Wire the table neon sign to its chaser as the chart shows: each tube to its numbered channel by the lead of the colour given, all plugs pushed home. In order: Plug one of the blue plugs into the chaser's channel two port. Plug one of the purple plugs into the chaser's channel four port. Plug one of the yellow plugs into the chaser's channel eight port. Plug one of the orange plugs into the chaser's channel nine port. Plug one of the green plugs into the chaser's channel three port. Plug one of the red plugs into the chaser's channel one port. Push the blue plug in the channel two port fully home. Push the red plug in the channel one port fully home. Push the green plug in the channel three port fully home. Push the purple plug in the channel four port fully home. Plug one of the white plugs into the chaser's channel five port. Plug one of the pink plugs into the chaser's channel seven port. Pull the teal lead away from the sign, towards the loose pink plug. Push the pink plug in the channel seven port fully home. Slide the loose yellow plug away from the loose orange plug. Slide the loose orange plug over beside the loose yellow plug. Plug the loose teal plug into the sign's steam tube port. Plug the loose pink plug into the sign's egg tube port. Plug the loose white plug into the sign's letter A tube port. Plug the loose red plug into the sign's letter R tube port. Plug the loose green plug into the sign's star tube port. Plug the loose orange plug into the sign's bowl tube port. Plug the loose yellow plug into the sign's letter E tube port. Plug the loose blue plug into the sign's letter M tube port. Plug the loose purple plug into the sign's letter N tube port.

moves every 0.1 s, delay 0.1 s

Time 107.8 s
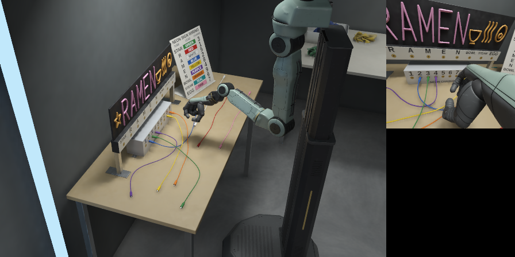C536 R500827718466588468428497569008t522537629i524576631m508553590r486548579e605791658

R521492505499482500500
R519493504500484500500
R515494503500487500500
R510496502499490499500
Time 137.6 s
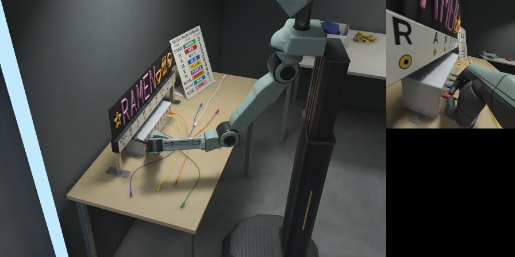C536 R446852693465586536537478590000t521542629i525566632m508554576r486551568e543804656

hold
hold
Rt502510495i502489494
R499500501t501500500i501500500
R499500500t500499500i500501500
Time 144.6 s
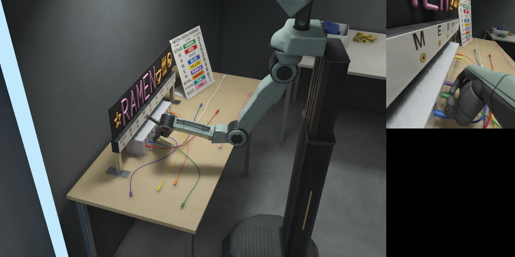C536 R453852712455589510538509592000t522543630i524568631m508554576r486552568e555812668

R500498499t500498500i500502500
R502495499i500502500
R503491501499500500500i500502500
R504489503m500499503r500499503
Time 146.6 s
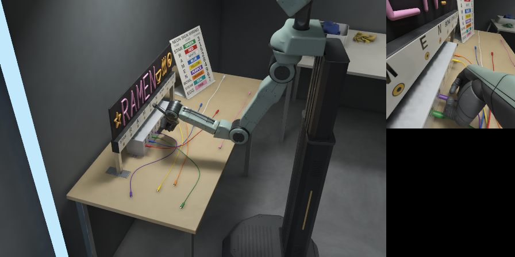C536 R458849721452588498537522590001t522542629i524571631m508552589r486548579e560813673

R497509502
R498506500
R499503500
R500502501
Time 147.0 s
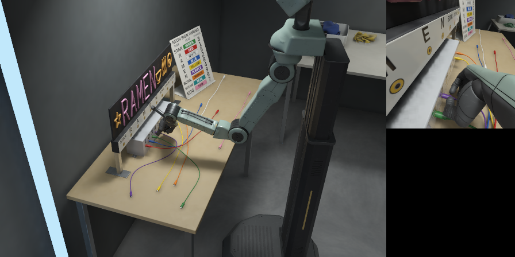C536 R456853722452588499537522590001t522541629i524571631m508552589r486548579e559813673

hold
hold
Ri500498500
Ri500495500
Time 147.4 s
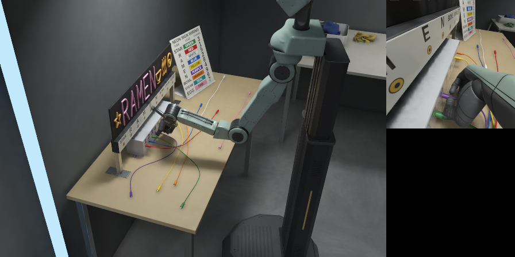C536 R456853722452587499537522590001t523541629i524571631m508552589r486548579e559813673

hold
Ri501495500
Ri500499499
Rt500503498i500498498m500500499r500500499
Rt500507497i500496497m500500496r500500497
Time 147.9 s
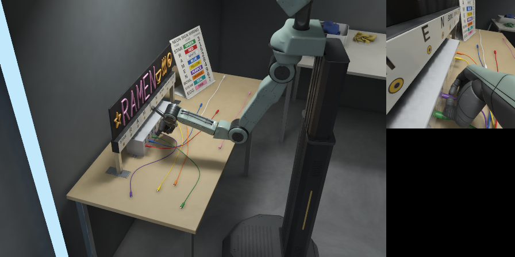C536 R456853722452588499537522590000t523541629i525566631m508552589r486548579e559813673

Rt500509496i501494496r500500496
Rm500500496
Rm500500496r500500497
Rm500500496r500500497
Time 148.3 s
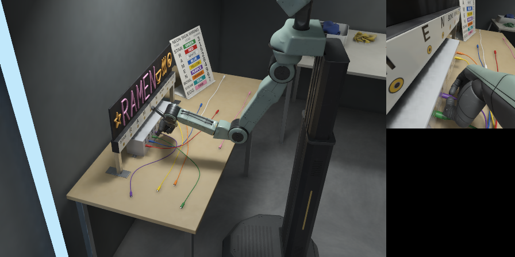C536 R456853722452588499537522590000t522541629i525567630m508552585r486548576e559813673

Rm500500496r500500497
Rm500500496r500501497
Rt501510495i502491495m500500496r500501497
R500500500t502516492i503486492m500501497
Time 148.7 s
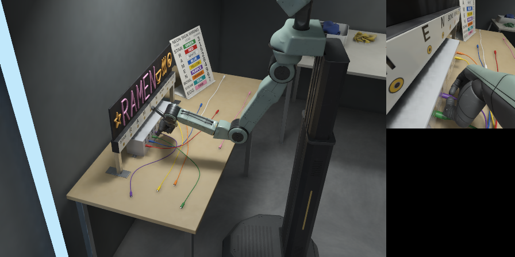C536 R456853722452588499537522590000t522541629i525567630m508552579r486549572e559813673

R500499500t503520489i504482489r500501498
R499499500m500501498r500501498
R499499500t502521488r500501498
R497498501r500501498
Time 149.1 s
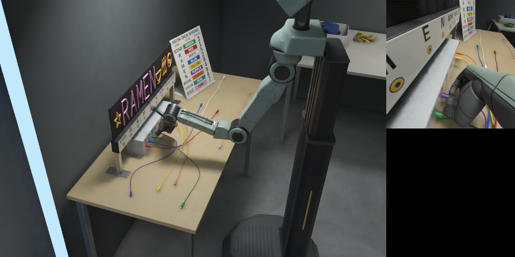C536 R456853722452588499537522590000t523541629i525566631m508553576r486550569e559813673

R496498502i504482488r500501499
R496499502500500501500
R495499502
hold
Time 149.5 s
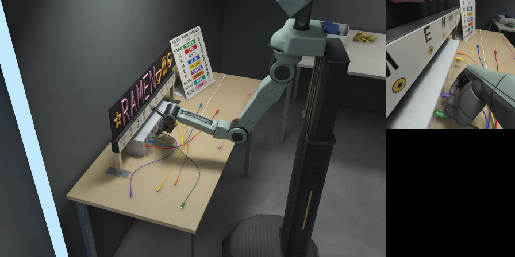C536 R456853722451587498537522590000t522543628i525567632m508554576r486551568e558812673

hold
R498499502
R499499501
hold
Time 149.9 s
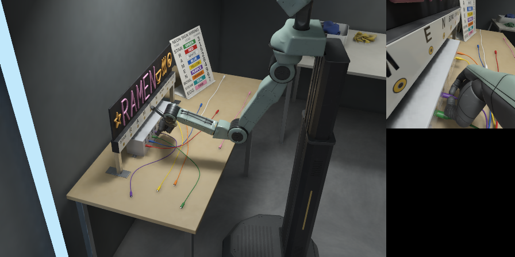C536 R456853722451587498537522590000t521543628i525567632m508554576r486551568e558812673

hold
Rt502510496i502490494
Rt500501500i500499500
R500499501t500499500i500501500
R499500500
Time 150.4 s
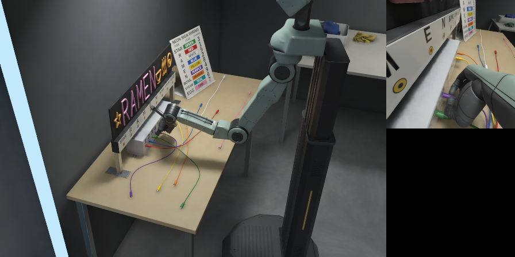C536 R456852722451587499537522590000t521542629i524567632m508554576r486551568e558812673

Rt500499500i500502500
Rt500498500
Rt500496500i499504500
Ri499503500
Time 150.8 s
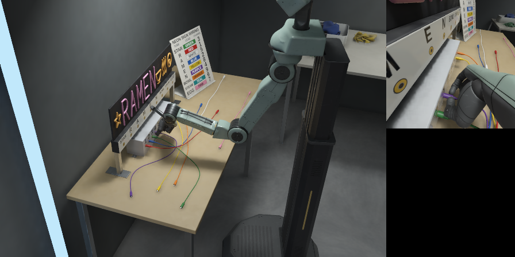C536 R455853722451587499537522590001t521541628i524569632m508554576r486551568e558812673

Rt501499500i500503499m500499506r500498505
Rt501501500m500498509r500497508
Rt501502500m500499510r500498509
R501499500m500500507r500499507
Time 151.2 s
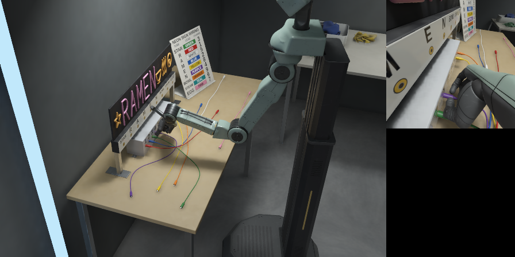C536 R455853722451587499537522590004t522539628i524572631m508552583r486549574e558812673

R501498500m500501504
R501496500t500501500m500500503r500500502
R502492500m500500502r500500501
R503489499
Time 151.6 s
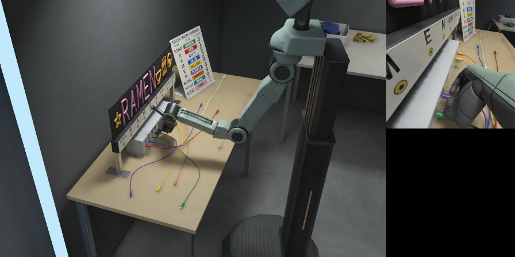C536 R456851722451587499537522590003t522540628i524572631m508552589r486548579e558812673

R508487499500499500500
R514487500500497500500
R519489505501493500500
R522492510502490499500
